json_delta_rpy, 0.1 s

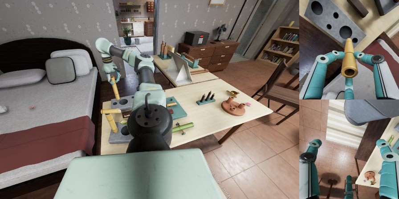R 383 11 451, 0 0 -100, 0 100 0, 142, tips 0 -82 147, 71 41 147, -71 41 147. L -195 743 242, -1 0 -100, -11 -99 0, 25, tips 0 21 145, 17 -10 145, -18 -11 145. Base. Head 86 42. Camera 29 87 641, 5 74 -67, 100 -7 0

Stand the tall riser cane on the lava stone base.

{"left": {"position": {"x": -3.3, "y": -2.6, "z": -5.4}, "grip": 0.07}}
